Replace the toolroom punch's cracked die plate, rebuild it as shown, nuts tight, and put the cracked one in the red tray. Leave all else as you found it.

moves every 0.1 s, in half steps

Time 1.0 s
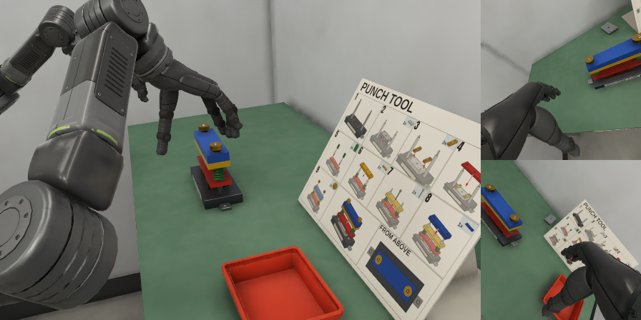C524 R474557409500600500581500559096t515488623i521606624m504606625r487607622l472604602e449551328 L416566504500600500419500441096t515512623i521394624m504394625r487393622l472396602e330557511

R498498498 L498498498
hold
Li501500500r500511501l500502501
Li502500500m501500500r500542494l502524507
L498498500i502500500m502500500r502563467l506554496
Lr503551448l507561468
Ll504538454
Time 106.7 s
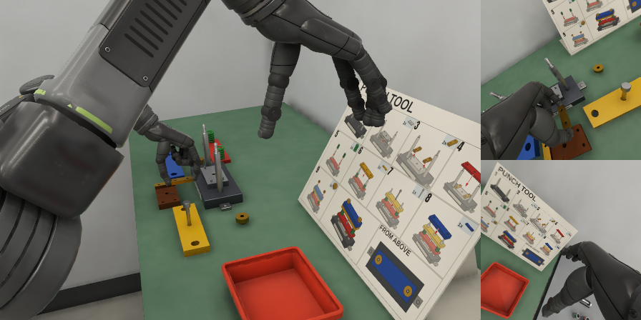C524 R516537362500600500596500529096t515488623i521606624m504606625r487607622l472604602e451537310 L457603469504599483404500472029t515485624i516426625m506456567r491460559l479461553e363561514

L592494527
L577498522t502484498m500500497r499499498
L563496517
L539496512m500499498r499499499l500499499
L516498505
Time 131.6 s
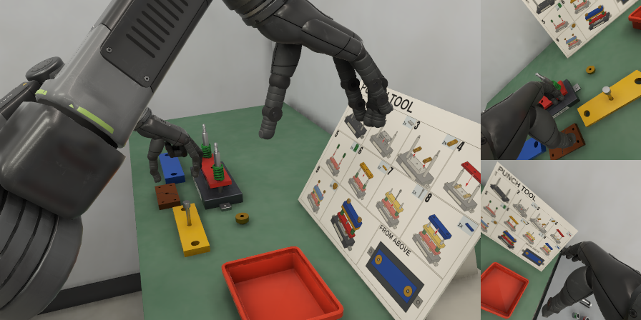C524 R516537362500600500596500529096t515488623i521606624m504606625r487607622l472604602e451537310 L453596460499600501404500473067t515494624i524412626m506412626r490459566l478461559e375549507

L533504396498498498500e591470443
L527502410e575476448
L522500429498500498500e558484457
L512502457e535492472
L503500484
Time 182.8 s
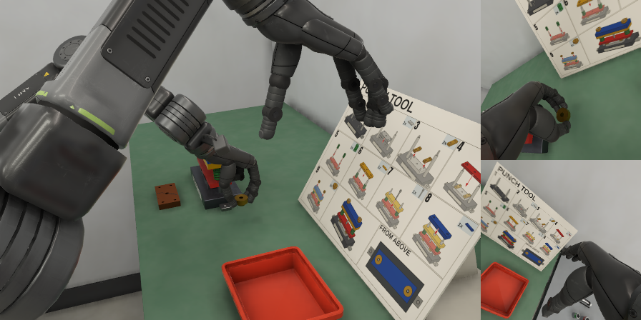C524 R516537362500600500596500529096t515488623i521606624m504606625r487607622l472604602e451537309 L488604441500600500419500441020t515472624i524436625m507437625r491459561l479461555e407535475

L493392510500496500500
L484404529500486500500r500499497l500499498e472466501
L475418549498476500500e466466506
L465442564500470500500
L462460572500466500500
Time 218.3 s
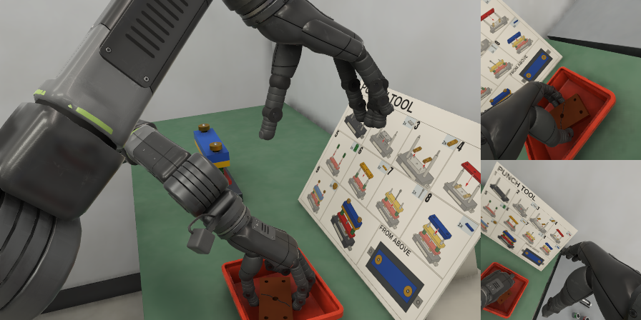C524 R516537362500600500596500529096t515488623i521606624m504606625r487607622l472604602e450536309 L502613377499600500400499505051t515486624i523420626m505420625r490457556l478458551e429565442

L496450500i500491500
L496418502t500505500i500495500m501495500r500502507l501502506
L496398502i501500500m501500500r500501504
L486390499t500499500l500500503e487446489
L472394493r500500502l500500502e485442489
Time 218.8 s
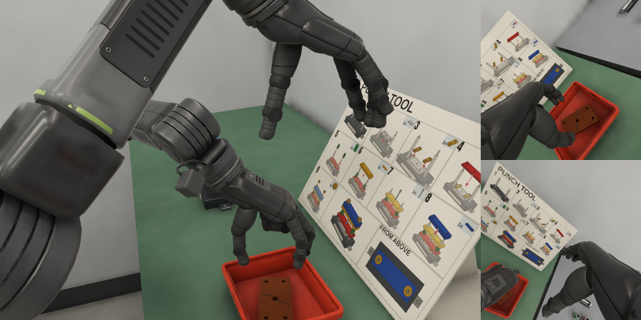C524 R516537362500600500596500529096t515488623i521606624m504606625r487607622l472604602e450536309 L500591377500600500400500505063t515492624i524414626m506414625r490459563l478460557e428555441

L451402489r500500502l500500502e480440501
L437418483r500500502e474432503
L439438485r500500502
L453458490
L476478495
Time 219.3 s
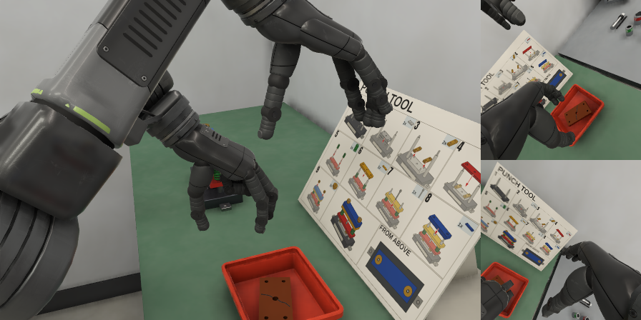C524 R516537361500600500596500529096t515488623i521606624m504606625r487607622l472604602e450536309 L488574373500600500400500505063t515492624i524414626m506414625r490459566l478461559e423541442

hold
hold
L496498500
hold
hold
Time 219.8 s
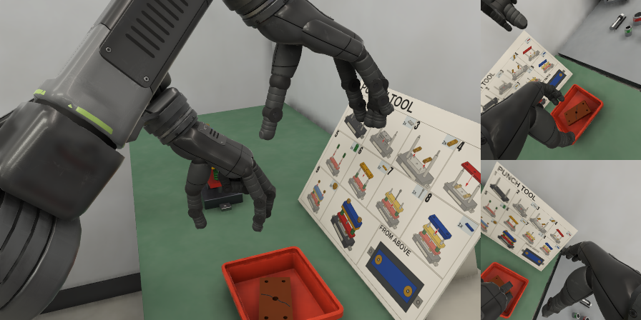C524 R516537362500600500596500529096t515488623i521606624m504606625r487607622l472604602e450536309 L488574373500600500400500505063t515492624i524414626m506414625r490459566l478461559e422541441

hold
hold
hold
hold
hold
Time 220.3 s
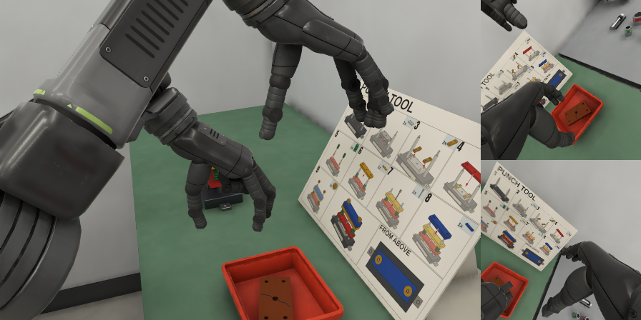C524 R516537362500600500596500529096t515488623i521606624m504606625r487607622l472604602e450536309 L488574373500600500400500505063t515492624i524414626m506414625r490459566l478461559e422541441

hold
hold
hold
hold
hold
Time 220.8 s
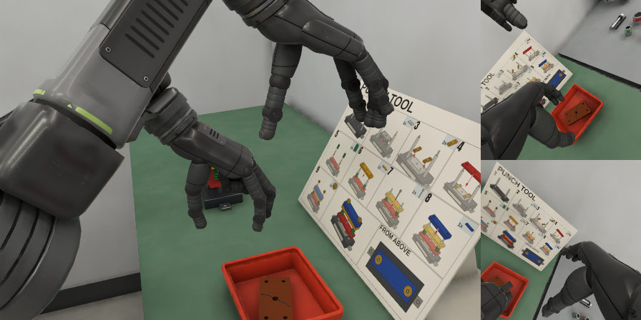C524 R516537362500600500596500529096t515488623i521606624m504606625r487607622l472604602e450536309 L488574373500600500400500505063t515492624i524414626m506414625r490459566l478461559e422541441

done
